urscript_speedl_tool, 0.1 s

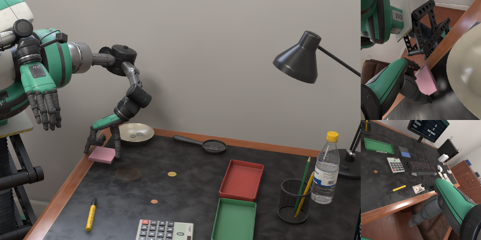R -315 712 1387, 0 100 0, 55 0 -84, 96, tips 15 -12 123, 21 106 124, 4 106 125, -13 107 122, -28 104 102. L -209 974 1649, -8 93 -35, 98 0 -22, 62, tips 15 6 124, 15 -100 125, 6 -44 75, -10 -40 66, -21 -39 59. Camera 986, 2 46 89, 100 -4 0

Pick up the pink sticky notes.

speedl(in_tool([0.000, 0.000, 0.000, 0.00, 0.00, 0.00]), a=5) # right
rq_move(0) # right
set_thumb([0.000, 0.000, 0.000]) # right
set_index([0.000, 0.000, 0.000]) # right
set_middle([0.000, 0.000, 0.000]) # right
set_ring([0.000, 0.000, 0.000]) # right
set_little([0.000, 0.000, 0.000]) # right
speedl(in_tool([0.000, 0.000, 0.000, 0.00, 0.00, 0.00]), a=5) # left
rq_move(90) # left
set_thumb([0.000, 0.000, 0.000]) # left
set_index([0.000, 0.000, 0.000]) # left
set_middle([0.000, 0.000, 0.000]) # left
set_ring([0.000, 0.000, 0.000]) # left
set_little([0.000, 0.000, 0.000]) # left
